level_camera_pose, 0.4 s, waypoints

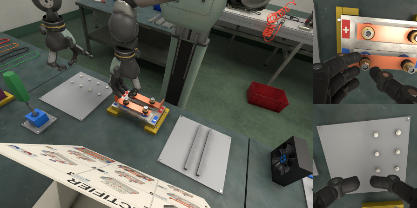R -298 390 535, 0 100 -1, 45 1 89, 13, tips 0 -16 129, 23 102 129, 0 14 130, -23 101 130. L -60 405 437, 1 100 1, 90 -1 -43, 13, tips 0 16 145, 23 -15 146, 0 -15 146, -23 -15 147. Base. Camera 517, 9 72 69, 99 -12 0
R425598384500600499545501589013t500500500i500500500m500500500r500500500 L485601359501600501590499457013t500500500i500500500m500500500r500500500 B500500500

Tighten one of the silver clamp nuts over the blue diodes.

Rt500501499r500501499 L485604358501600502587499550013
